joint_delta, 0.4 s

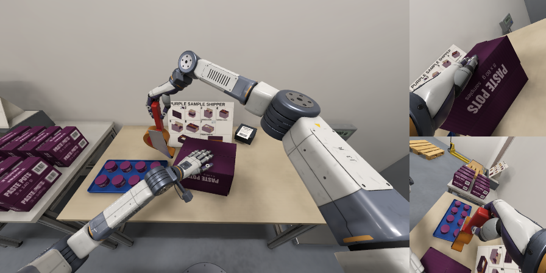R joints 94 -1 -81 51 120 -65 -32, 581 178 384, -16 17 -97, 13 98 15, 16, tips 17 37 123, 22 67 126, 5 69 125, -12 63 121, -28 65 110. L joints 17 31 -43 123 22 -54 17, 474 27 143, 27 -23 -93, -71 60 -36, 30, tips 56 -104 74, 26 -143 97, 4 -154 101, -18 -145 97, -40 -123 85. Torso joints 751. Base. Head 0 43. Camera 130 1 688, 73 0 -68, 0 -100 0

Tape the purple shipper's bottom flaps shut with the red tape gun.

R505504497491503469505485t504528486i498476491m500490496r500501500l500500500 L518494488482521464495485t500500500i500506507m501515514r501503503l500500500 B500500500 E501500
